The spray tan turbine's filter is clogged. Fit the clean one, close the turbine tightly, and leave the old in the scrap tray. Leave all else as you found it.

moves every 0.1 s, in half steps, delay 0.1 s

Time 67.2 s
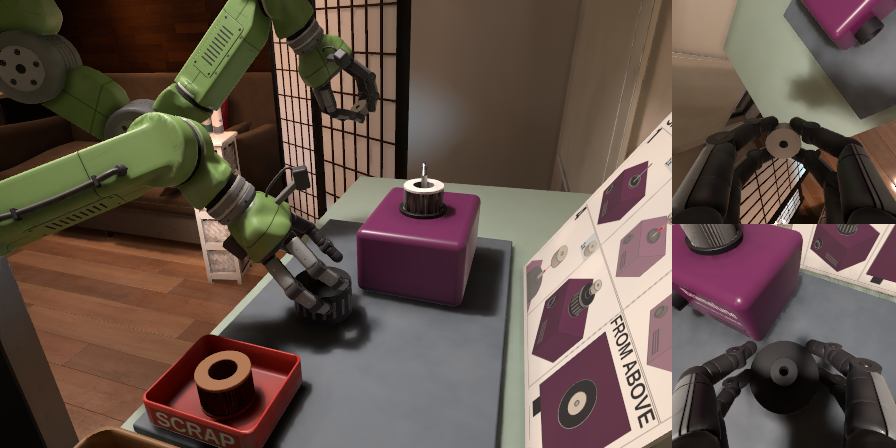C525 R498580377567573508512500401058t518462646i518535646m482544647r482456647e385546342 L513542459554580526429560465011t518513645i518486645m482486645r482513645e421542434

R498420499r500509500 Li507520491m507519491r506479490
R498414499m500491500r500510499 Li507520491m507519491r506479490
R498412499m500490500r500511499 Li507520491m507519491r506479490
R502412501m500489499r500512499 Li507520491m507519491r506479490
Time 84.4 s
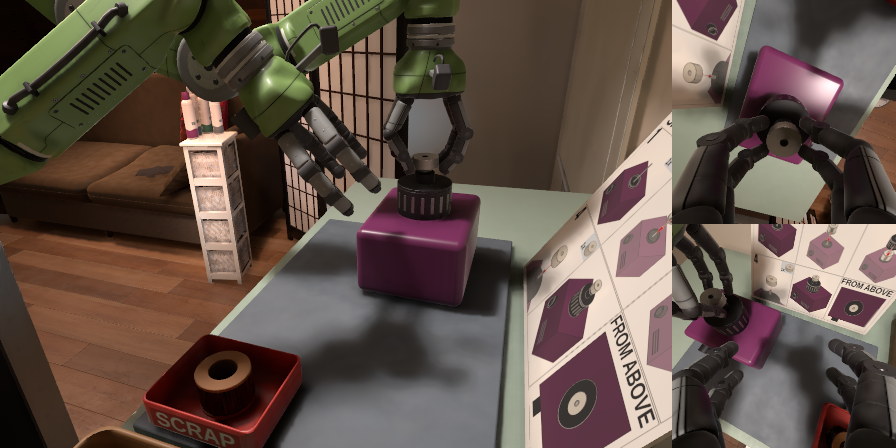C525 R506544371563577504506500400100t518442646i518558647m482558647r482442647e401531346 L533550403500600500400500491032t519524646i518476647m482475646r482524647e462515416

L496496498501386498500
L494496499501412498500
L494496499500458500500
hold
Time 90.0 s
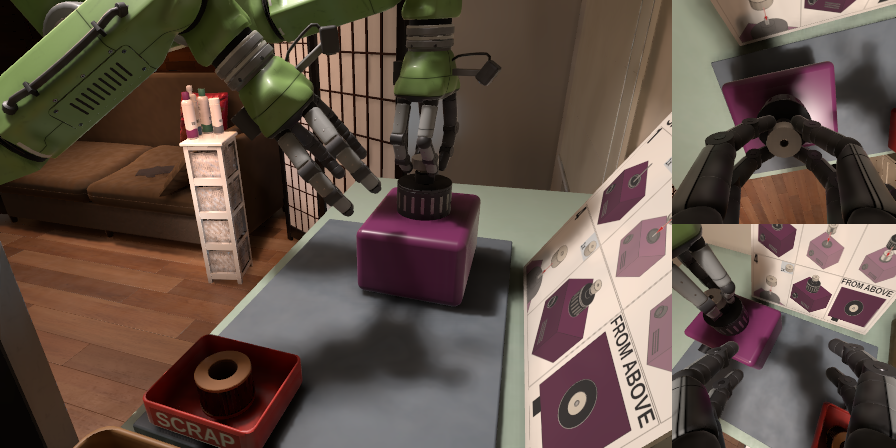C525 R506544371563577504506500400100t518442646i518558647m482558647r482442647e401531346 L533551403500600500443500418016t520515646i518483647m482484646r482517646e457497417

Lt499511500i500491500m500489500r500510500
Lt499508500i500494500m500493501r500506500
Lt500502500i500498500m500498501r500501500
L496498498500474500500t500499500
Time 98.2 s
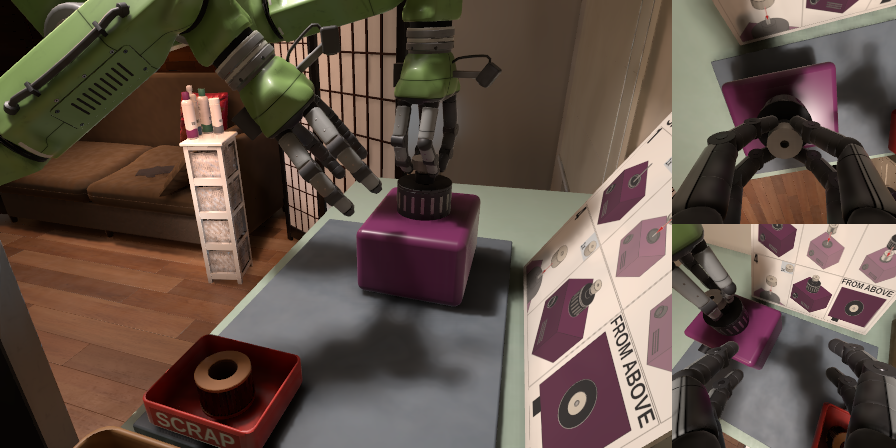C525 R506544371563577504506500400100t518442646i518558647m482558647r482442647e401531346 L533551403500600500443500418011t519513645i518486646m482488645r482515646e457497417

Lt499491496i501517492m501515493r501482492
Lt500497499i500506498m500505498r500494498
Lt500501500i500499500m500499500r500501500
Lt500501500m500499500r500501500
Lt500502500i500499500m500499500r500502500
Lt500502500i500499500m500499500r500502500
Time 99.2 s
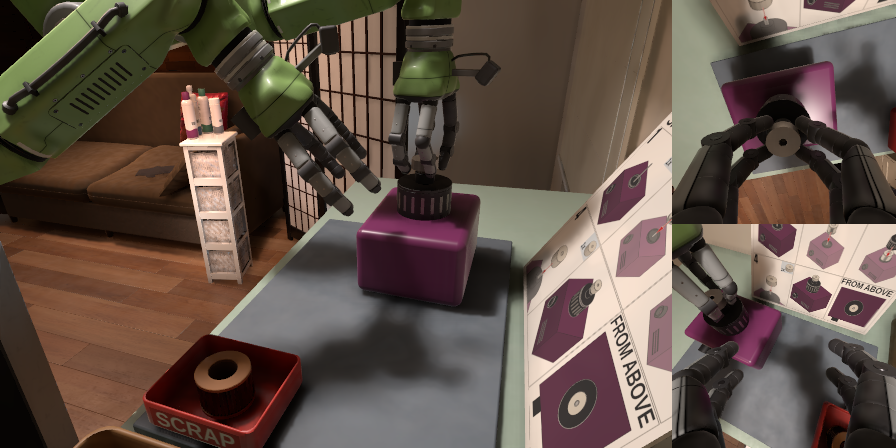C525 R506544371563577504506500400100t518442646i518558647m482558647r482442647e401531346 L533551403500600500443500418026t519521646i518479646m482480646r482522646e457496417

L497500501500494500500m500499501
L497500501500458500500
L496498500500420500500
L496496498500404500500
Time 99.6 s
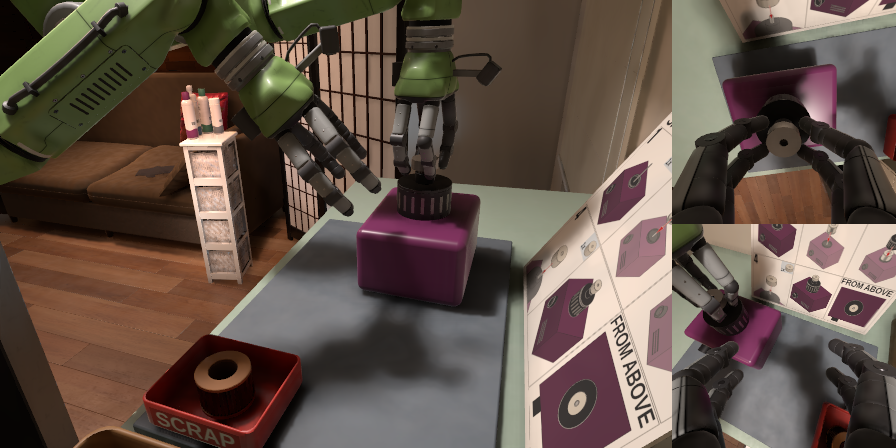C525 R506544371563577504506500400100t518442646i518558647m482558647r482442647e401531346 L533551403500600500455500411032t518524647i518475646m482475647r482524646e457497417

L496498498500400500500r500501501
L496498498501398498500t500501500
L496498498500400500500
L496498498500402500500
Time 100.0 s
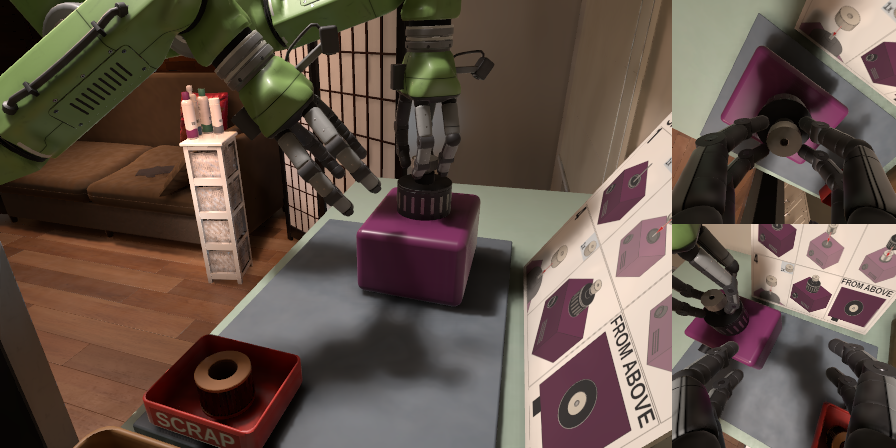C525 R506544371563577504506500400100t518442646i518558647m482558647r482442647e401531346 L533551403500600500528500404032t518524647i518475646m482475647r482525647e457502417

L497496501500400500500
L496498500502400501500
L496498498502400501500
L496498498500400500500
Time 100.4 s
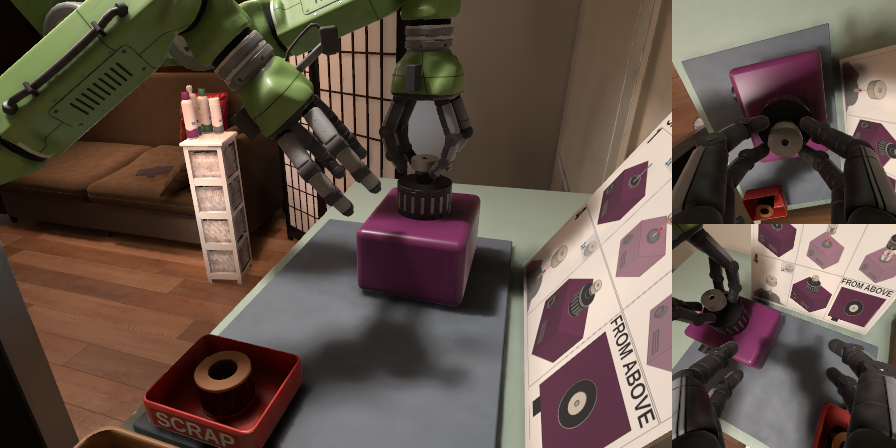C525 R506544371563577504506500400100t518442646i518558647m482558647r482442647e401531346 L533551403500600500587500450033t518525647i518475646m482475647r482525647e458505417

L498498499500408500500
L498498499500442500500
hold
hold
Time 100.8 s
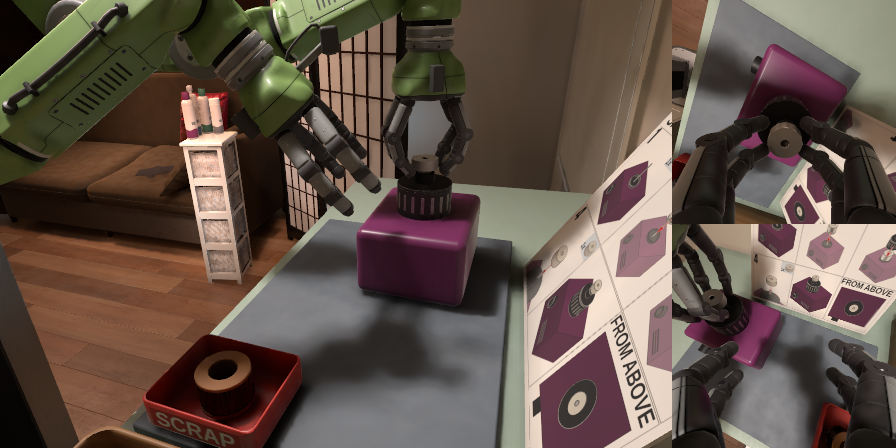C525 R506544371563577504506500400100t518442646i518558647m482558647r482442647e401531346 L533551403500600500599500511033t518525647i518475646m482475647r482525647e459508416

hold
Lt500495500i500504500m500505500r500494500
hold
Lt500495500i500504500m500506500r500494500
Lt500495500i500504500m500506500r500494500
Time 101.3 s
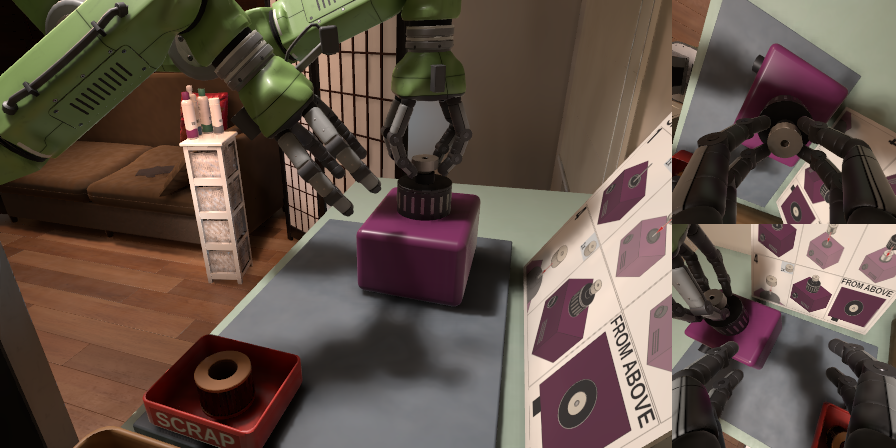C525 R506544371563577504506500400100t518442646i518558647m482558647r482442647e401531346 L533551403500600500599500511027t518521647i518478646m482479647r482521647e459508416

Lt500495500i500504500m500506500r500494500
Lt500495500i500504500m500506500r500499499
Lt500501500i500504500m500501499
Li500505500m500500499
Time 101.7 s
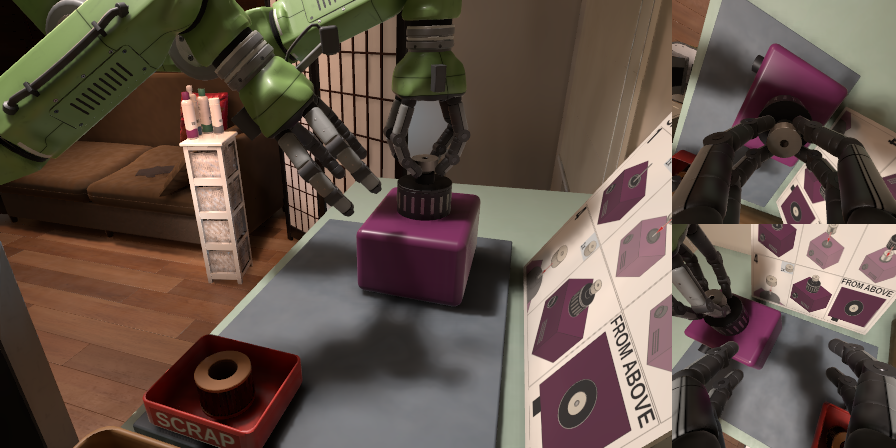C525 R506544371563577504506500400100t518442646i518558647m482558647r482442647e401531346 L533551403500600500599500511018t518516647i518483646m482484648r482518647e459508416

Lt500493498i500506498m500510497r500489497
Lt500482493i500518491m500523490r500476490
Lt500475488i500529484m500533483r500465482
Lt500476487i500531482m500533481r500464480
L496496500501522498500t499478488m500533481
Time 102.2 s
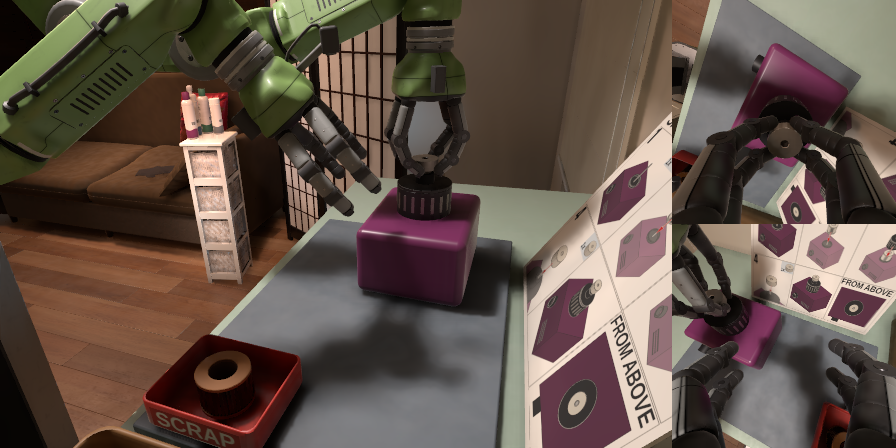C525 R506544371563577504506500400100t518442646i518558647m482558647r482442647e401531346 L533551403500600500599500511011t519513646i518486645m482487646r482516646e459508416

L494496499501562498500t499479489i500531482
L496496500500592500500
L496496500500600500500
L496494500500600500500
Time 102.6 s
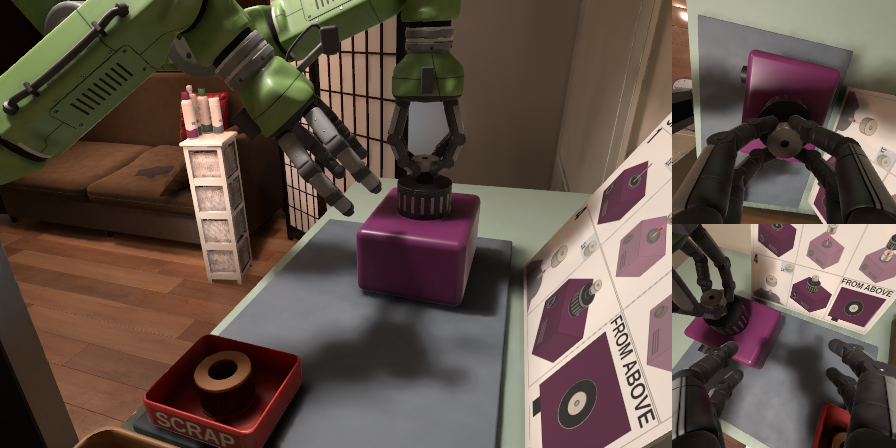C525 R506544371563577504506500400100t518442646i518558647m482558647r482442647e401531346 L533551403500600500596500471009t520511645i518486645m482489646r482515646e459507417

L496494498500600500500
L496496498501578498500
L495494498501538498500
hold
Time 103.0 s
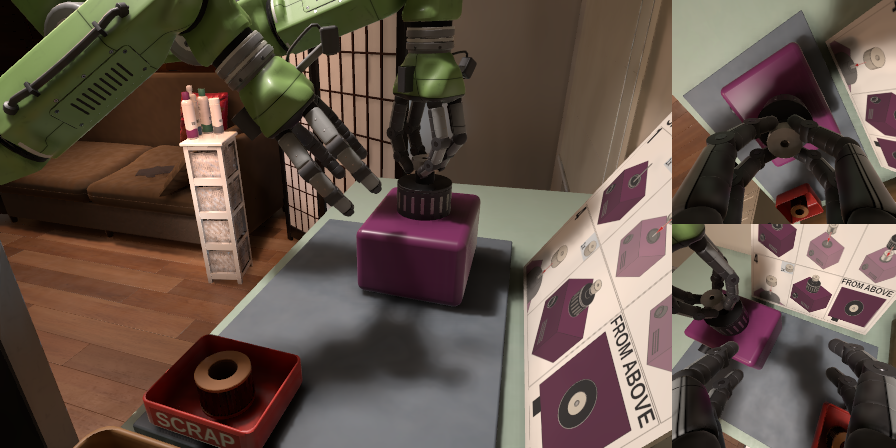C525 R506544371563577504506500400100t518442646i518558647m482558647r482442647e401531346 L533551403500600500555500416009t521511645i518486645m482489646r482515646e458503417

hold
L497494497500538500500
L496494498500578500500
L497494497500590500500
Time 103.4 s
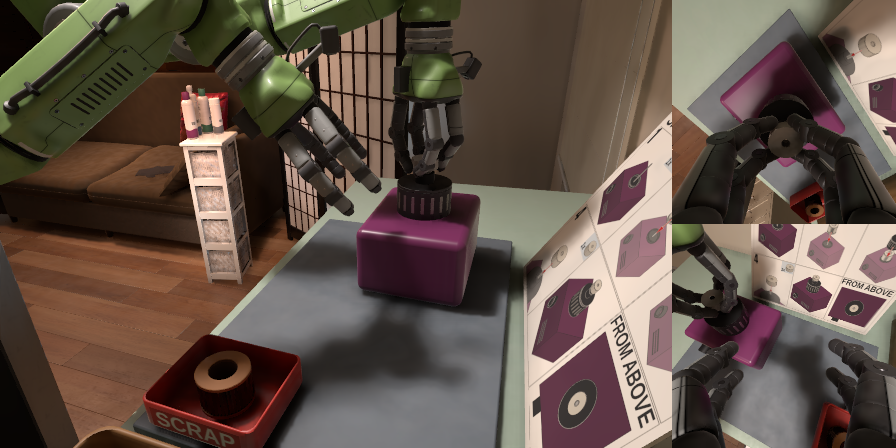C525 R506544371563577504506500400100t518442646i518558647m482558647r482442647e401531346 L533551403500600500541500409008t522510645i518486645m482492645r482513645e458502417

L497494497498586499500t496480489i500532482m500529481r500468481
L497494497498556499500
hold
hold
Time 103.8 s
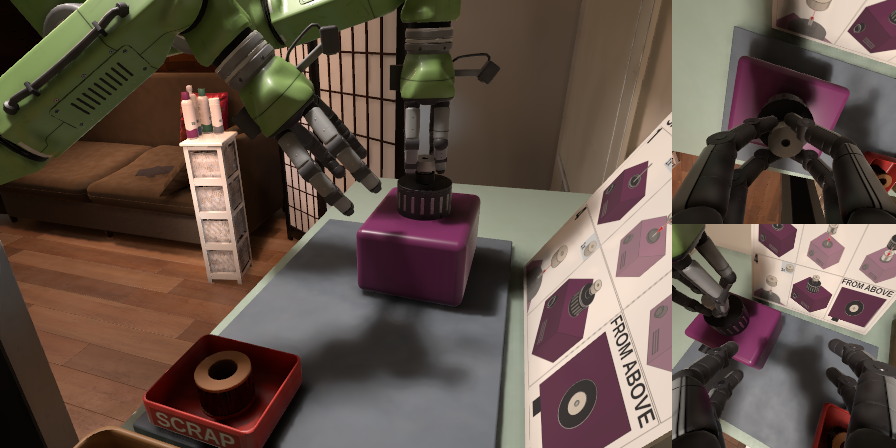C525 R506544371563577504506500400100t518442646i518558647m482558647r482442647e401531346 L533551403500600500486500401005t523507644i518486645m482495644r482511645e457500417

hold
Lt496486492i500528486m500522486r500473485
Lt497503499i500506497m500499498r500496497
Lt495529503i500479502m500471503r500524502
Lt495537503i500469501m500461502r500534501
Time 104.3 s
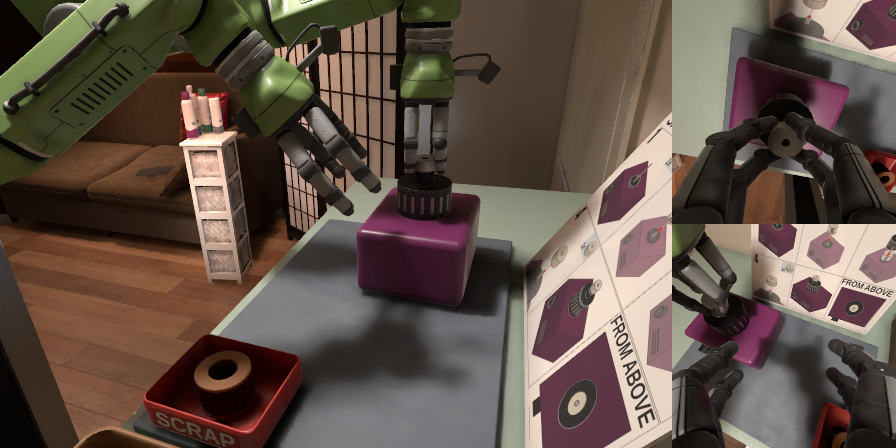C525 R506544371563577504506500400100t518442646i518558647m482558647r482442647e401531346 L533551403499600500485500401008t523509644i518484645m482493644r482513645e457499417

Lt496538502i500467501m500456502r500535501
Lt498517499i500482499m500476499r500517499
Lt499504500i500495500m500493500r500505500
Lt500498500i500501500m500502500
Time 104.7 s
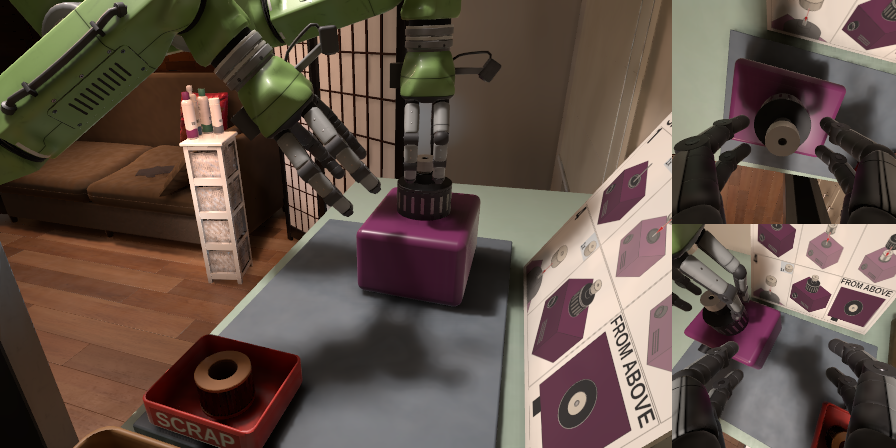C525 R506544371563577504506500400100t518442646i518558647m482558647r482442647e401531346 L533551402500600500484500401079t518548646i518453646m482452646r482546646e457499417

L496488500500490500500
L496470500500472500500
L493456506502462496500
L488454517502462490500
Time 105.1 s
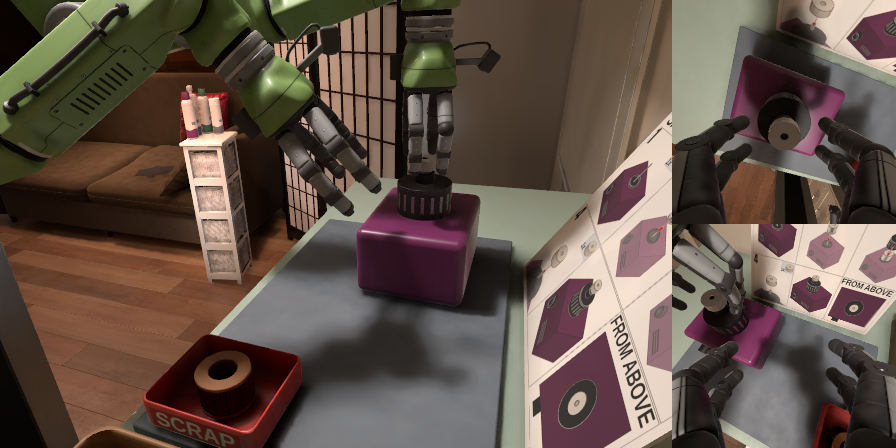C525 R506544371563577504506500400100t518442646i518558647m482558647r482442647e401531346 L533547403500600500498500400075t518546646i518454647m482454647r482546647e457498417

L483464534504474482500
L476476548507488475500
L473484556509498471500
L471486559510500469500
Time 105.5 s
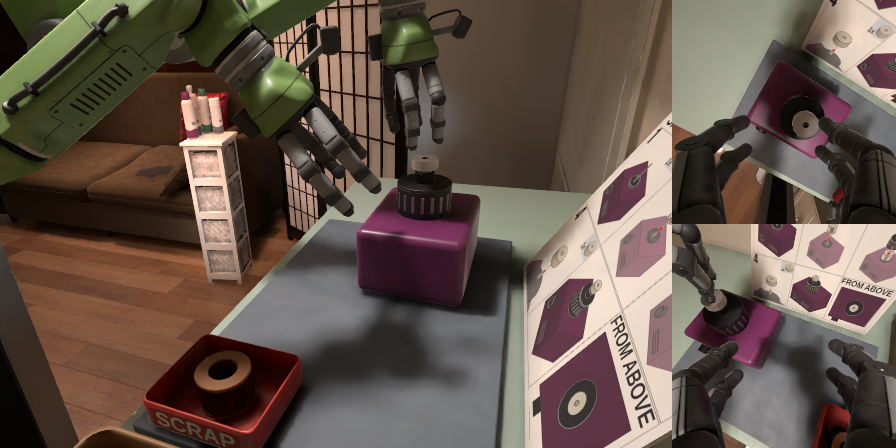C525 R506544371563577504506500400100t518442646i518558647m482558647r482442647e401531346 L529540412516599504514502401075t518546646i518454647m482454647r482546647e449503420

L473486560510500469500
L474486558510500469500
L474488558510500469500
L475488557509500471500
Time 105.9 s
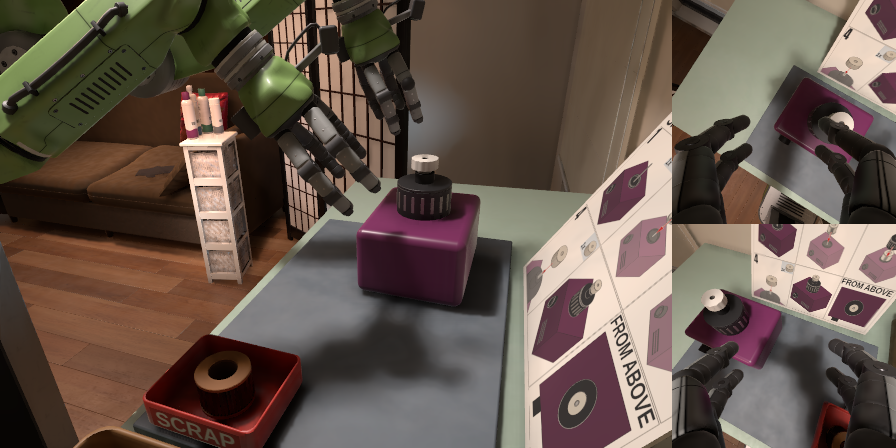C525 R506544371563577504506500400100t518442646i518558647m482558647r482442647e401531346 L525537425540591510515504401075t518546646i518454647m482454647r482546647e434514425

L476488548507500475500
L482490536506500481500
L488494521505500489500
hold
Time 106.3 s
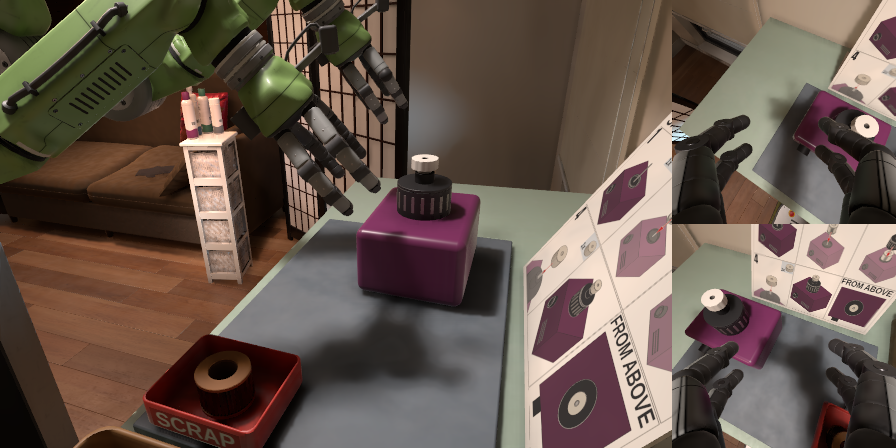C525 R506544371563577504506500400100t518442646i518558647m482558647r482442647e402531346 L521534435555583513516506401075t518546646i518454647m482454647r482546647e422523428

hold
hold
hold
hold
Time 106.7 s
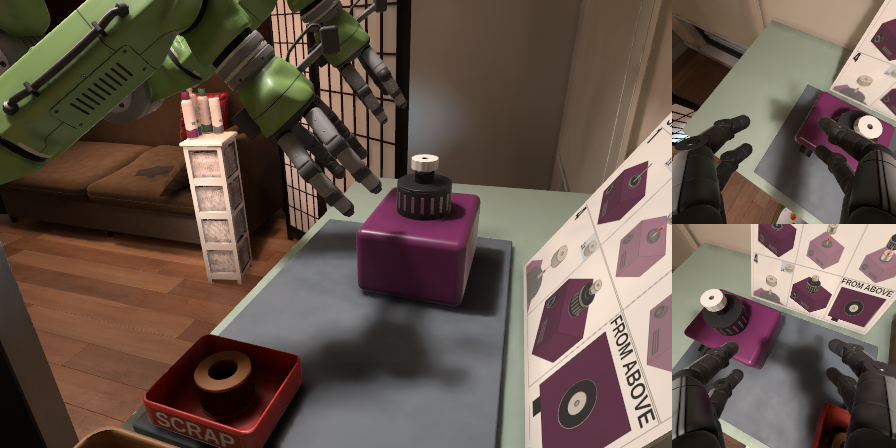C525 R506544371563577504506500400100t518442646i518558647m482558647r482442647e402531346 L521534436555582514516506401075t518546646i518454647m482454647r482546647e421524428

hold
hold
hold
hold
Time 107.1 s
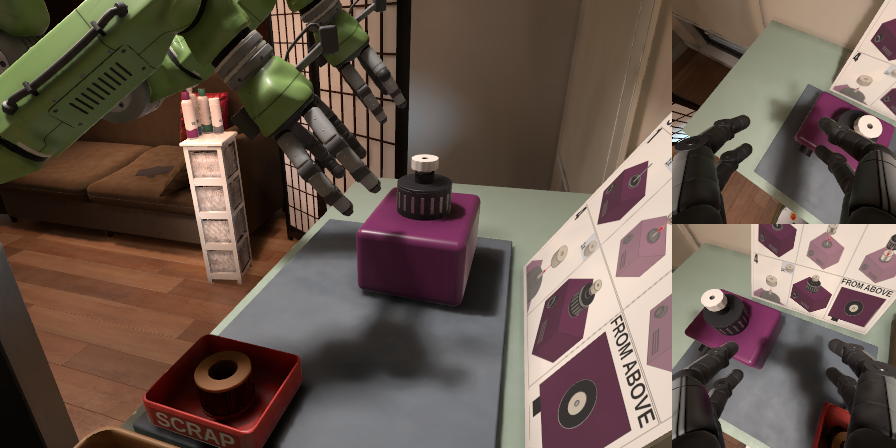C525 R506544371563577504506500400100t518442646i518558647m482558647r482442647e401531346 L521534436555582514516506401075t518546646i518454647m482454647r482546647e421524428

hold
hold
hold
hold
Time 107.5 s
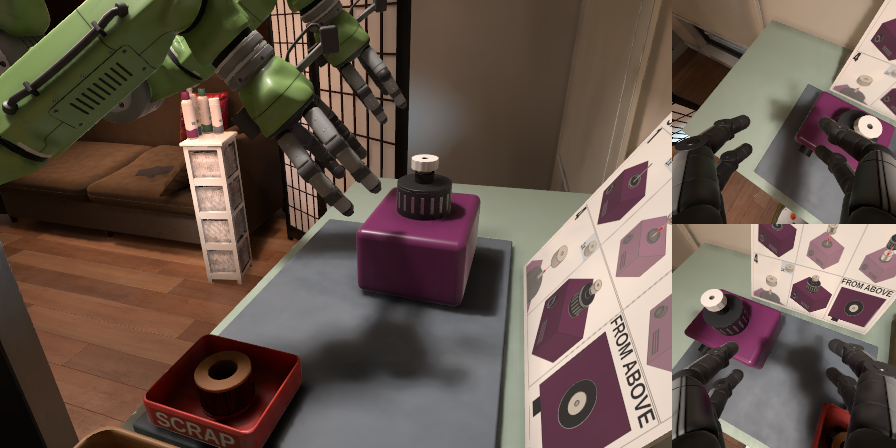C525 R506544371563577504506500400100t518442646i518558647m482558647r482442647e401531346 L521534436555582514516506401075t518546646i518454647m482454647r482546647e421524428

hold
hold
hold
hold
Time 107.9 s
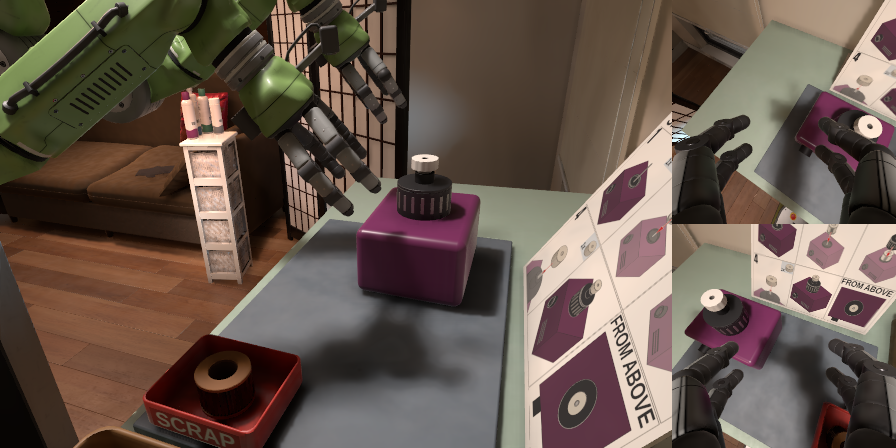C525 R506544371563577504506500400100t518442646i518558647m482558647r482442647e401531346 L521534436555582514516506401075t518546646i518454647m482454647r482546647e421524428

done
